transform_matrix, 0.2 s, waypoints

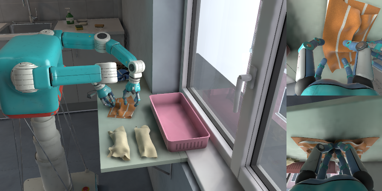R 383 28 22, 43 -6 -90, 72 63 30, 5, tips 0 -9 124, 8 0 123, 0 10 125, -9 0 125. L 487 11 41, -18 2 -98, -78 -61 13, 63, tips 0 37 123, 40 0 124, 0 -39 123, -39 0 124. Base. Camera 335 -1285 768, 15 87 -47, 98 -18 -1
right matrix: -0.545 0.719 0.431 0.383 0.777 0.626 -0.061 0.028 -0.314 0.301 -0.900 0.022; gripper: 0.005; thumb: 0.000 -0.009 0.124; index: 0.008 0.000 0.123; middle: 0.000 0.010 0.125; ring: -0.009 0.000 0.125
left matrix: 0.598 -0.780 -0.185 0.487 -0.791 -0.612 0.021 0.011 -0.130 0.133 -0.983 0.041; gripper: 0.063; thumb: 0.000 0.037 0.123; index: 0.040 0.000 0.124; middle: 0.000 -0.039 0.123; ring: -0.039 0.000 0.124
base: 0.000 0.000 0.000

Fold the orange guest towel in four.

right matrix: -0.545 0.719 0.431 0.385 0.777 0.626 -0.061 0.028 -0.314 0.301 -0.900 0.026; gripper: 0.000; thumb: 0.000 0.015 0.107; index: -0.023 0.000 0.098; middle: 0.000 -0.025 0.097; ring: 0.026 0.000 0.096
left matrix: 0.599 -0.779 -0.185 0.485 -0.790 -0.612 0.021 0.011 -0.130 0.134 -0.982 0.043; gripper: 0.065; thumb: 0.000 0.039 0.123; index: 0.041 0.000 0.123; middle: 0.000 -0.040 0.123; ring: -0.041 0.000 0.123
